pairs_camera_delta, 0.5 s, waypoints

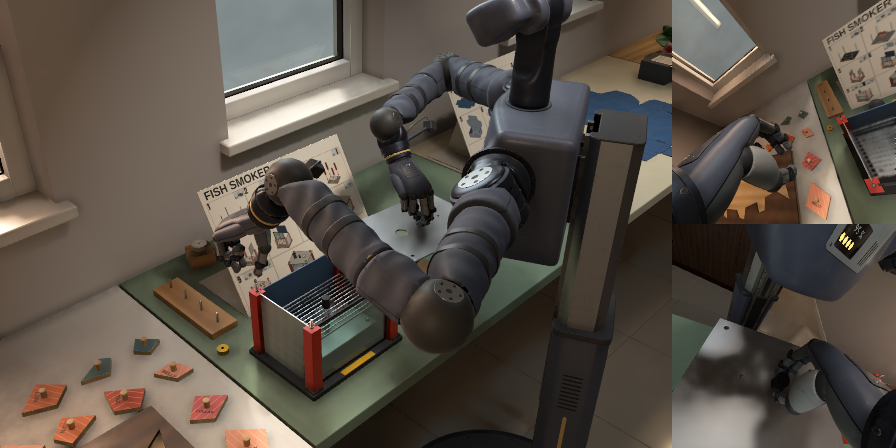R 188 -14 1682, 10 84 53, 44 45 -78, 14, tips 15 31 124, 24 61 125, 6 59 124, -10 43 56, -22 41 51. L -149 72 1277, 2 85 52, 86 25 -44, 22, tips 15 -28 124, 24 -66 125, 7 -66 125, -10 -40 66, -22 -39 60. Base. Camera 1062, -1 -85 -53

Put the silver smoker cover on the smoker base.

R: position x=-79 y=+19 z=-139 rotation rx=+0.8 ry=-3.0 rz=-3.5 grip=-14 thumb thumb_x=+4 thumb_y=+22 thumb_z=-8 index index_x=-3 index_y=-14 index_z=-6 middle middle_x=+0 middle_y=-7 middle_z=-3 ring ring_x=+0 ring_y=+0 ring_z=+0 little little_x=+0 little_y=+0 little_z=+0 | L: position x=+0 y=+0 z=+0 rotation rx=+0.1 ry=+0.0 rz=+0.0 index index_x=+0 index_y=+1 index_z=+0 middle middle_x=+0 middle_y=+0 middle_z=+0 ring ring_x=+0 ring_y=+0 ring_z=+0 little little_x=+0 little_y=+0 little_z=+0 | base forward=+0 left=+0 turn_left=+0.0
